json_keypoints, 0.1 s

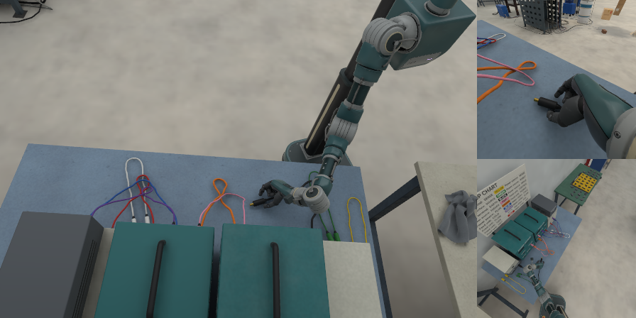R 332 -609 24, 2 -55 -84, -100 -2 -1, 21, tips 15 22 125, 15 72 126, 6 43 75, -10 40 66, -21 39 60. Base. Camera 689 -917 1108, -44 22 -87, 31 95 8
{"arm": {"points": [329.5, -543.5, 124.3, 352.3, -608.8, 24.1, 311.7, -609.8, 23.7], "thumb": [15.3, 22.0, 124.7], "index": [15.0, 72.0, 125.7], "middle": [6.4, 43.3, 74.6], "ring": [-9.7, 40.1, 66.2], "little": [-21.3, 39.5, 59.5]}, "base": [0.0, 0.0, 0.000]}

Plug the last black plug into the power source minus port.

{"arm": {"points": [329.7, -546.2, 119.2, 352.6, -611.3, 18.9, 312.0, -612.3, 18.5], "thumb": [15.4, 21.8, 124.8], "index": [15.4, 71.4, 125.6], "middle": [6.3, 43.3, 74.8], "ring": [-9.8, 40.1, 65.4], "little": [-21.1, 39.5, 59.6]}}
